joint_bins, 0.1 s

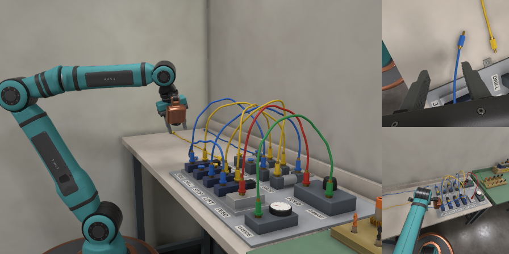R joints -1 -32 120 11 81 72, 368 47 150, 18 19 -97, 93 29 23, 50. Camera 444 -1340 453, -2 98 -21, 100 1 -2

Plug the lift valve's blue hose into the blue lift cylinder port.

124 137 127 129 127 152 116
